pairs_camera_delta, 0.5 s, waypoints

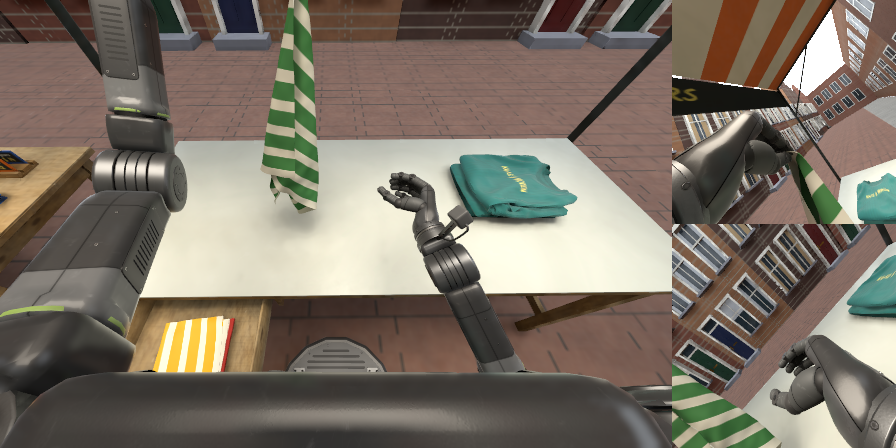R 123 -90 515, -74 -49 46, 67 -60 43, 35, tips 15 22 124, 21 72 125, 4 71 125, -12 72 122, -27 74 109. L -67 -392 318, 84 11 53, -48 61 63, 0, tips 13 -44 124, 21 -50 125, 3 -48 126, -13 -47 122, -27 -49 110. Base. Head 0 54. Camera 1446, 0 -59 -81

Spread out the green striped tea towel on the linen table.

R: position x=+0 y=-1 z=+1 rotation rx=+0.0 ry=+0.0 rz=-0.1 grip=+1 thumb thumb_x=+0 thumb_y=+0 thumb_z=+0 index index_x=+0 index_y=+0 index_z=+0 middle middle_x=+0 middle_y=+1 middle_z=+0 ring ring_x=+0 ring_y=+0 ring_z=+0 little little_x=+0 little_y=+0 little_z=+0 | L: position x=+0 y=-1 z=+1 rotation rx=-0.1 ry=+0.0 rz=+0.0 thumb thumb_x=+4 thumb_y=-14 thumb_z=-6 index index_x=-1 index_y=+10 index_z=-4 middle middle_x=+1 middle_y=+5 middle_z=-3 ring ring_x=+0 ring_y=+0 ring_z=+0 little little_x=+0 little_y=+0 little_z=+0 | base forward=+1 left=+0 turn_left=-0.1 | head pan=-0.1 tilt=+0.0
